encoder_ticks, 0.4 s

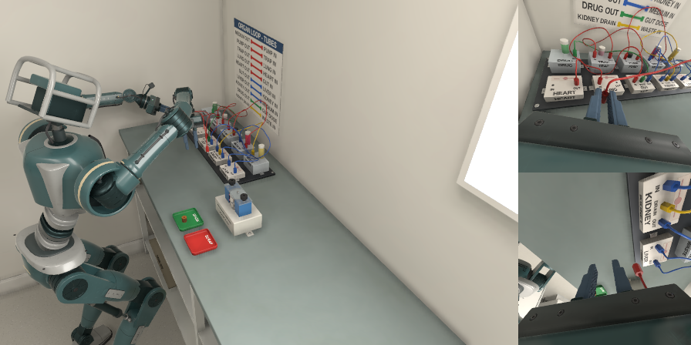R joints 118 3 -117 62 -59 103 -14, 501 -73 126, -15 -32 -93, 90 -43 0, 28. L joints 90 59 -90 85 -62 29 -31, 649 250 122, 69 -58 -42, -64 -77 1, 13. Torso joints 287. Base. Camera -404 -1265 973, 62 56 -55, 68 -73 2
3385,2078,713,2756,1381,3219,1884,28,3069,2719,1026,3014,1341,2372,1697,13,287,0,0,2048

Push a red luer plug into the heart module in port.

3385,2079,713,2757,1381,3218,1885,28,3069,2719,1025,3014,1341,2372,1698,0,287,0,0,2048
